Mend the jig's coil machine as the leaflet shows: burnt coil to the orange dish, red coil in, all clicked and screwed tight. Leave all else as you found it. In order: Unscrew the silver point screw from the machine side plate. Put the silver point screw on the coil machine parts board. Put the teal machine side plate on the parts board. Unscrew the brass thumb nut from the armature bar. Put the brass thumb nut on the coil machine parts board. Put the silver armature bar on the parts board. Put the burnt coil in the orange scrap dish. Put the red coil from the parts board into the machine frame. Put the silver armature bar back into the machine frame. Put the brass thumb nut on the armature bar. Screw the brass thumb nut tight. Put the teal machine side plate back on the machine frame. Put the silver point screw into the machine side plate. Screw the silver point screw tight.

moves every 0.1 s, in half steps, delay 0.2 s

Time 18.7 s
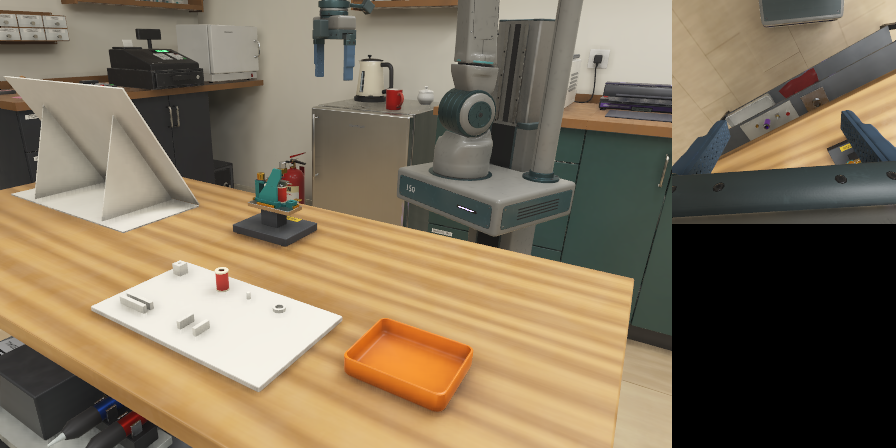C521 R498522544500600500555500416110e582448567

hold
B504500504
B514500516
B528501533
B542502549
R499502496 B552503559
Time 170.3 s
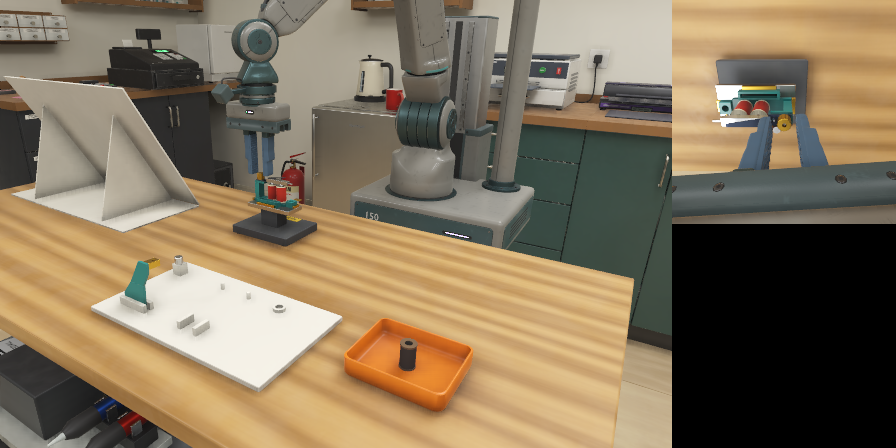C521 R464561475500600500411500546023e532452503

R500500500500492500500
R500498500500452500500
R500496500498408501500
R501496502498386501500
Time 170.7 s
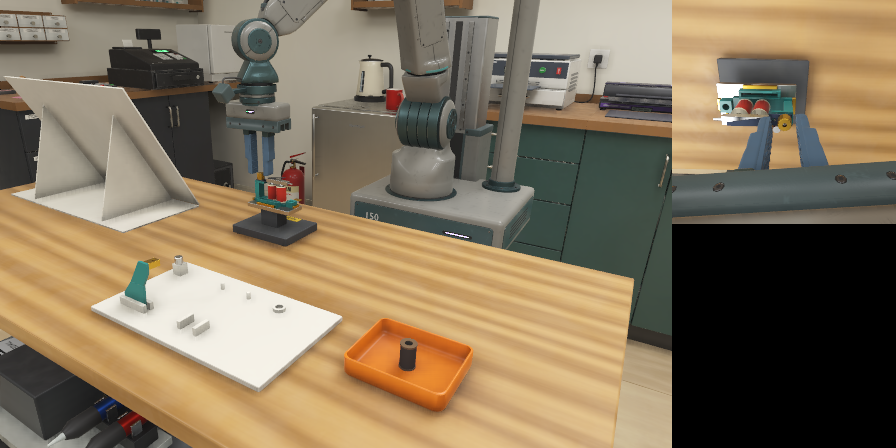C521 R464561475500600500408500540023e532452503

R501498502500380500500
R500500500500378500500
R500500500500378500500
R500500500500380500500
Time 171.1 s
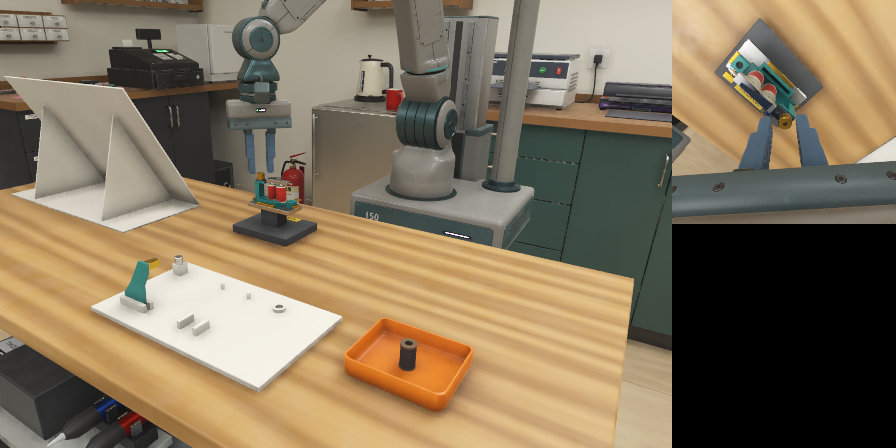C521 R464560475500600499414499449023e531452506

R500500500500380500500
R500500500500380500500
R500500500500380500500
R500500500500378500500
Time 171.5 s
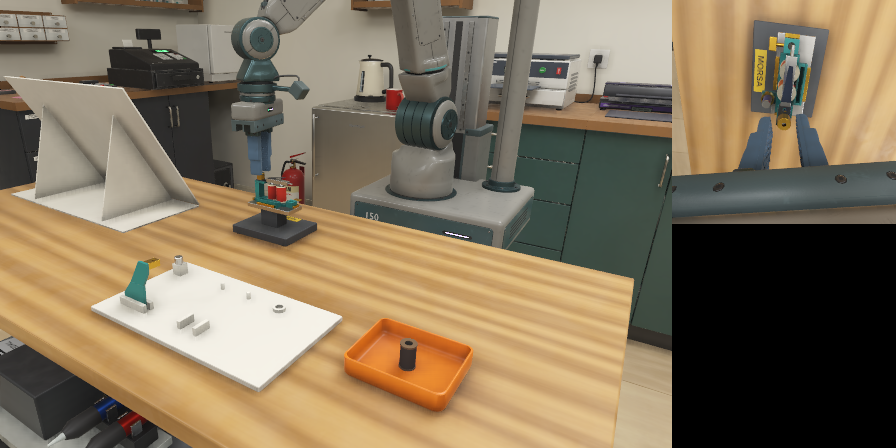C521 R464560475500600499475499403023e530452507

R498500501500378500500
R500500500500380500500
R500500500500380500500
R500500500500378500500
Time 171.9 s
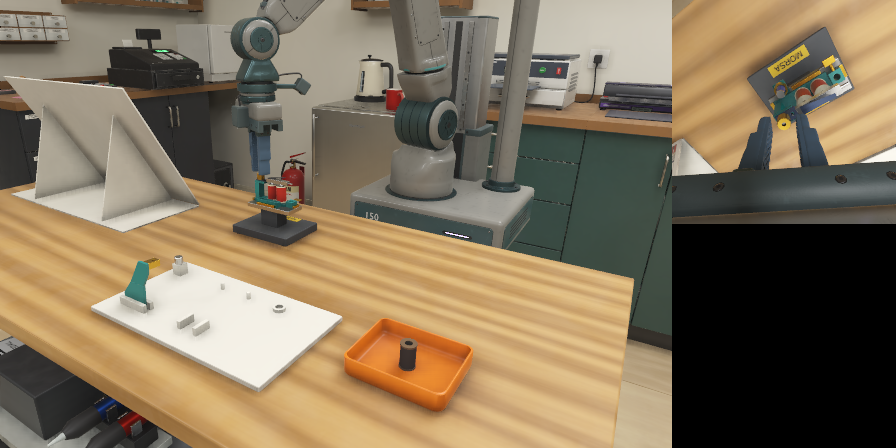C521 R464560475500600500560500420023e529452509

R500500500500378500500
R500502500500380500500
R500502500500380500500
R500504500500380500500
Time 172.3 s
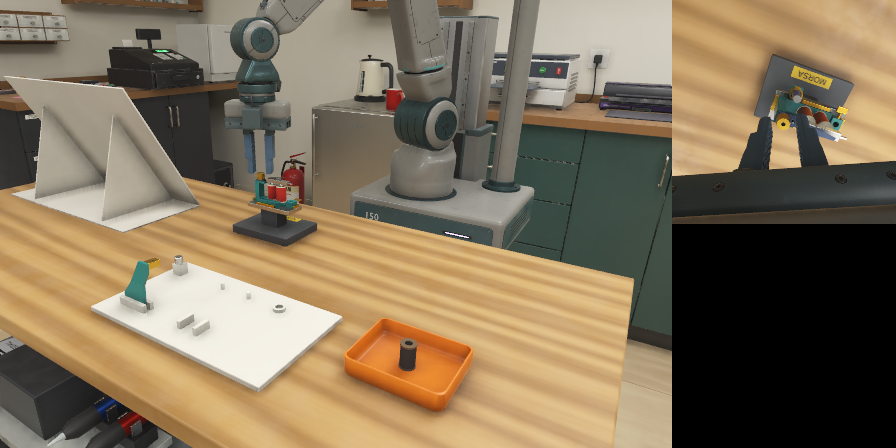C521 R464560475500600500600500497023e528451510

R500504500498390501477
R500502500498430501500
R500500500500474500500
hold
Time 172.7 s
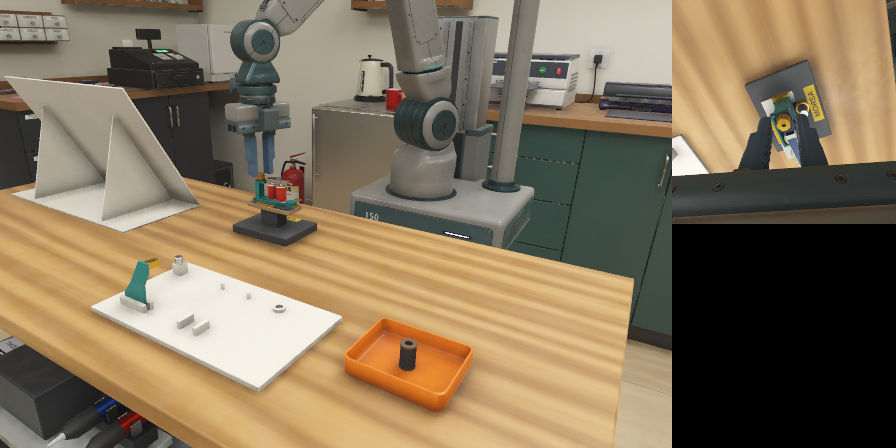C521 R464561475500600499571501571013e527452511

R500500500500508500500
R500500500500550500500
R500500500500594500500
R500500500500614500500
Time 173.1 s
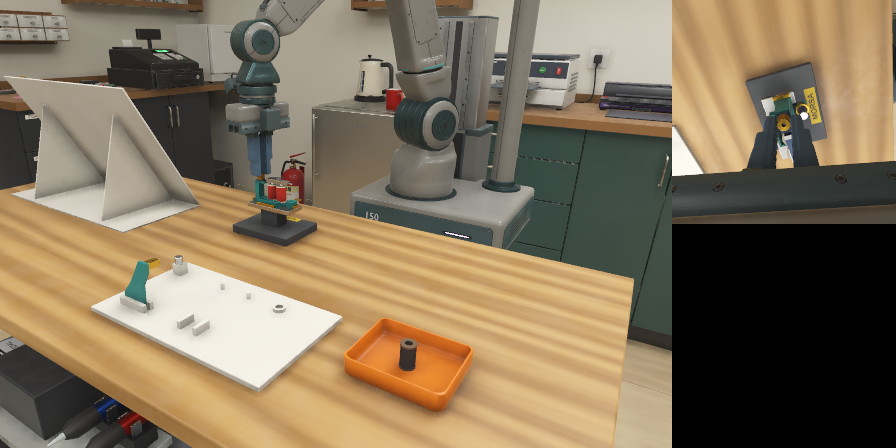C521 R464561475500600500572500570012e527452511

R501500502500618500500
R501498502500620500500
R501500502500622500500
R503500501500622500500
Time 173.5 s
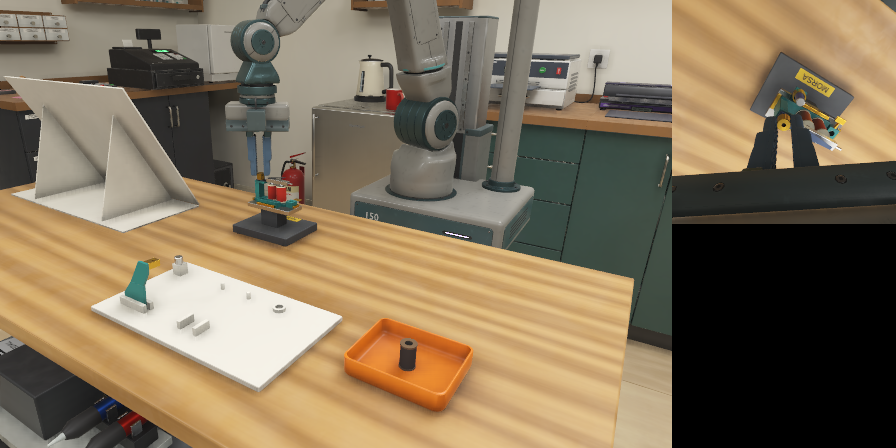C521 R464561475500600499600500494012e528452510

R503500501502622499500
R503502501501620497500
R503502501499620498500
R503502501500622500500
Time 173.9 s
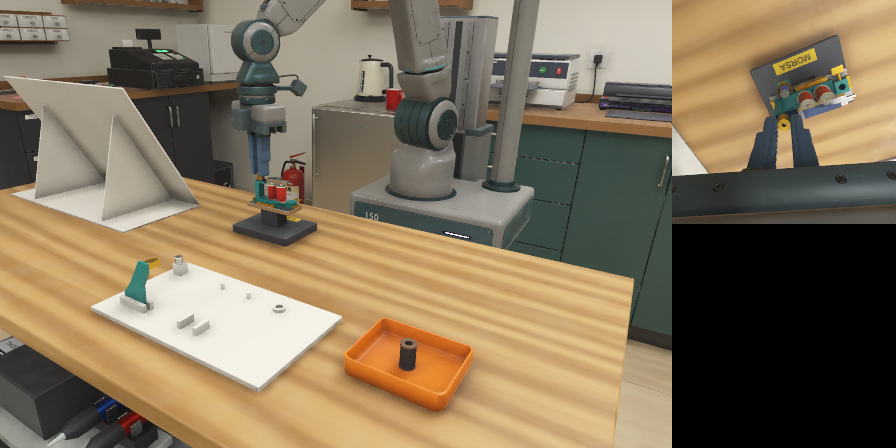C521 R464561475499600500557500418012e528452509

R503504501499622498500
R503504501499620498500
R502504499499620498500
R502504499499622498500
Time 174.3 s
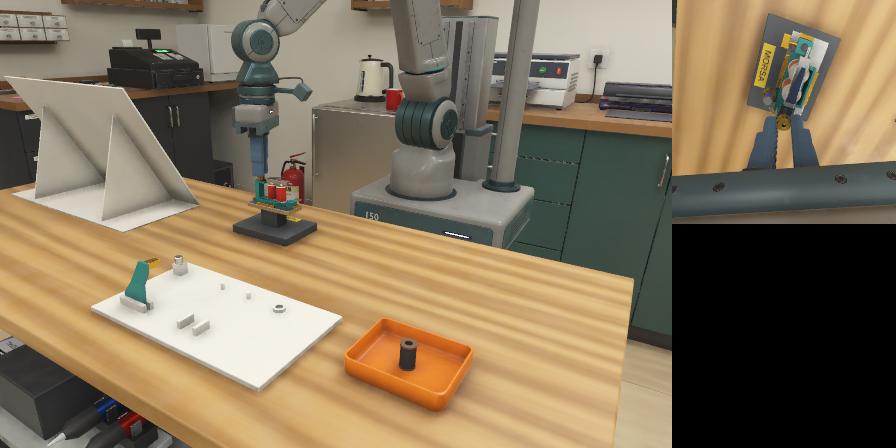C521 R464561475499600500462500408012e529452506

R502504499500622500500
R502504499500622500500
R500504500500622500500
R501504502500622500500
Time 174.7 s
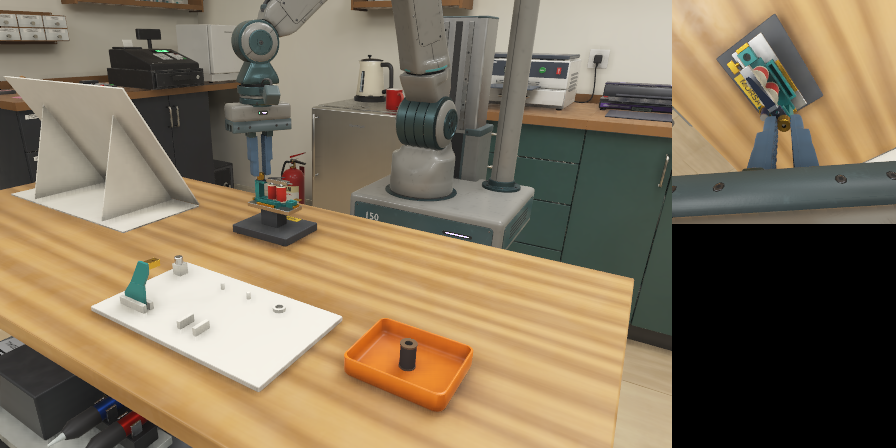C521 R464561475500600500408499461012e530452505

R501504502500614500500
R503504501500574500500
R502502499500530500500
hold
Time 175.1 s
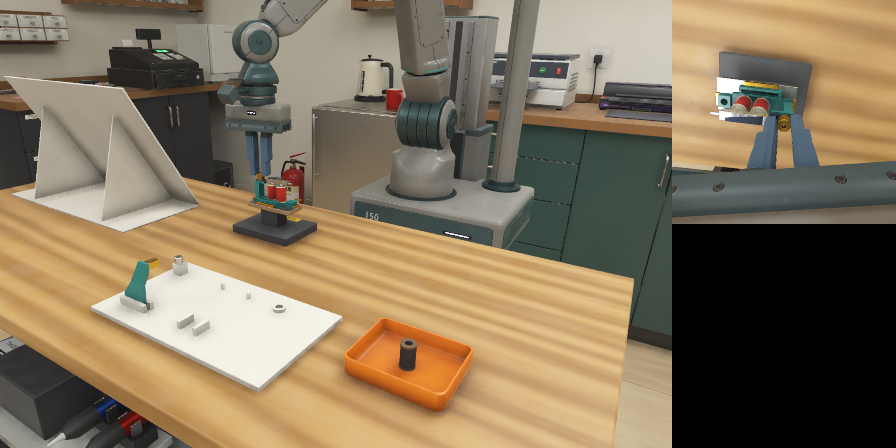C521 R464561475499600499409500541012e531452503

hold
R502502499502500499510
R502502499502500499509
hold
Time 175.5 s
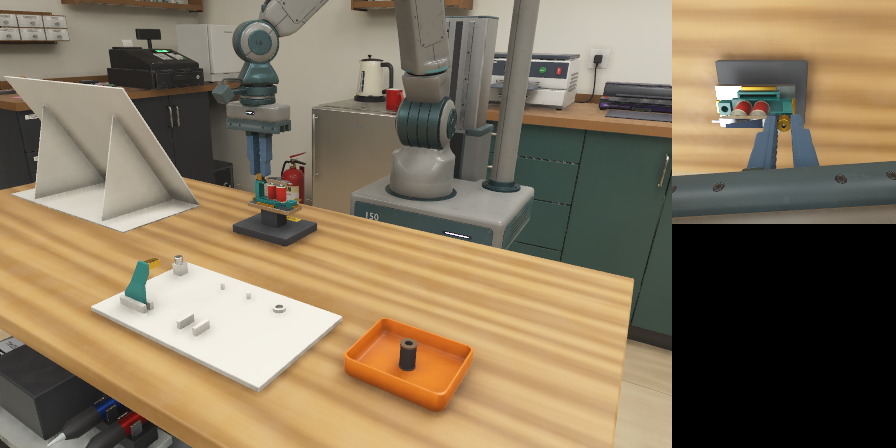C521 R464561475499600499411500546012e532452502

hold
R498498501
R498488501
R499476498498494501500
R493468484498470501503
